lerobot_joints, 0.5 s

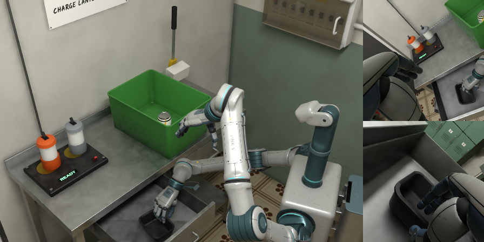R joints 50 25 126 80 59 68 124, 584 26 788, 4 15 -99, 31 94 16, 28, tips 15 26 122, 21 69 123, 4 69 123, -13 70 119, -28 72 108. L joints 151 39 90 84 -22 -127 84, 417 116 1345, 0 0 -100, -98 21 0, 93, tips 15 10 122, 21 -103 119, 4 -105 123, -13 -106 119, -28 -102 98. Torso joints 748. Camera 72 1112 2205, 30 -74 -60, -93 -37 0
{"right_j1.pos": 49.9, "right_j2.pos": 25.2, "right_j3.pos": 125.6, "right_j4.pos": 80.0, "right_j5.pos": 59.4, "right_j6.pos": 68.2, "right_j7.pos": 124.1, "right_grip.pos": 30, "right_thumb_x.pos": 15.2, "right_thumb_y.pos": 25.6, "right_thumb_z.pos": 121.5, "right_index_x.pos": 21.1, "right_index_y.pos": 68.9, "right_index_z.pos": 122.7, "right_middle_x.pos": 4.2, "right_middle_y.pos": 69.0, "right_middle_z.pos": 122.6, "right_ring_x.pos": -12.5, "right_ring_y.pos": 69.6, "right_ring_z.pos": 119.5, "right_little_x.pos": -27.7, "right_little_y.pos": 72.3, "right_little_z.pos": 107.9, "left_j1.pos": 150.7, "left_j2.pos": 39.4, "left_j3.pos": 89.7, "left_j4.pos": 84.1, "left_j5.pos": -22.5, "left_j6.pos": -126.6, "left_j7.pos": 83.6, "left_grip.pos": 100, "left_thumb_x.pos": 15.0, "left_thumb_y.pos": 9.7, "left_thumb_z.pos": 122.0, "left_index_x.pos": 21.3, "left_index_y.pos": -103.4, "left_index_z.pos": 119.1, "left_middle_x.pos": 4.0, "left_middle_y.pos": -104.9, "left_middle_z.pos": 122.9, "left_ring_x.pos": -12.6, "left_ring_y.pos": -105.6, "left_ring_z.pos": 119.4, "left_little_x.pos": -28.3, "left_little_y.pos": -101.5, "left_little_z.pos": 98.4, "t1.pos": 747.6}

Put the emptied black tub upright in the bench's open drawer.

{"right_j1.pos": 56.5, "right_j2.pos": 31.4, "right_j3.pos": 127.2, "right_j4.pos": 91.7, "right_j5.pos": 59.7, "right_j6.pos": 77.0, "right_j7.pos": 131.4, "right_grip.pos": 31, "right_thumb_x.pos": 14.5, "right_thumb_y.pos": 25.3, "right_thumb_z.pos": 121.5, "right_index_x.pos": 21.1, "right_index_y.pos": 69.0, "right_index_z.pos": 122.6, "right_middle_x.pos": 4.2, "right_middle_y.pos": 69.0, "right_middle_z.pos": 122.5, "right_ring_x.pos": -12.5, "right_ring_y.pos": 69.9, "right_ring_z.pos": 119.2, "right_little_x.pos": -27.6, "right_little_y.pos": 72.6, "right_little_z.pos": 108.0, "left_j1.pos": 150.7, "left_j2.pos": 39.4, "left_j3.pos": 89.7, "left_j4.pos": 84.1, "left_j5.pos": -22.5, "left_j6.pos": -126.6, "left_j7.pos": 83.6, "left_grip.pos": 100, "left_thumb_x.pos": 15.0, "left_thumb_y.pos": 9.7, "left_thumb_z.pos": 122.0, "left_index_x.pos": 21.3, "left_index_y.pos": -103.4, "left_index_z.pos": 119.1, "left_middle_x.pos": 4.0, "left_middle_y.pos": -104.9, "left_middle_z.pos": 122.9, "left_ring_x.pos": -12.6, "left_ring_y.pos": -105.6, "left_ring_z.pos": 119.4, "left_little_x.pos": -28.3, "left_little_y.pos": -101.5, "left_little_z.pos": 98.4, "t1.pos": 747.5}
